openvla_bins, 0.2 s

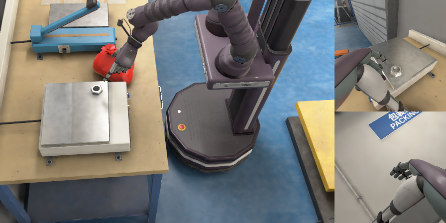R -193 -754 1331, -71 52 -47, -60 -80 1, 114, tips 15 -24 137, 21 109 141, 4 109 141, -13 110 136, -28 111 118. L -247 -190 1595, -61 37 70, 16 -81 56, 82, tips 15 25 137, 15 -109 140, 7 -35 80, -9 -32 70, -22 -32 63. Camera 2236, 8 -56 -83

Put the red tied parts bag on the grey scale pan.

128 128 128 128 128 128 255 128 128 128 128 128 128 128 128 128 128 128 128 128 128 128 137 97 145 128 133 140 183 128 128 128 128 128 128 128 128 128 128 128 128 128 128 128
